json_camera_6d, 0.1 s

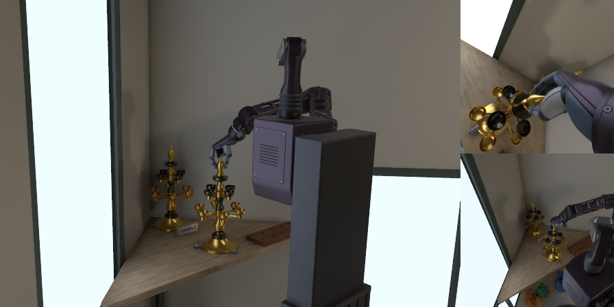R -34 42 1754, -2 98 20, -96 -7 28, 20, tips 10 24 104, 21 55 105, 5 57 105, -8 35 48, -18 34 43. Base. Camera 704, 2 -98 -20
{"arm": {"position": [-0.034, 0.042, 1.754], "rotation": [-0.293, 0.187, -0.938, -0.956, -0.074, 0.284], "gripper": 0.020, "thumb": [0.010, 0.024, 0.104], "index": [0.021, 0.055, 0.105], "middle": [0.005, 0.057, 0.105], "ring": [-0.008, 0.035, 0.048], "little": [-0.018, 0.034, 0.043]}, "base": [0.000, 0.000, 0.000]}

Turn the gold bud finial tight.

{"arm": {"position": [-0.034, 0.042, 1.755], "rotation": [-0.670, 0.140, -0.729, -0.742, -0.151, 0.653], "gripper": 0.005, "thumb": [0.014, 0.053, 0.092], "index": [0.018, 0.040, 0.100], "middle": [0.005, 0.040, 0.098], "ring": [-0.008, 0.035, 0.048], "little": [-0.018, 0.035, 0.043]}, "base": [0.000, 0.000, 0.000]}
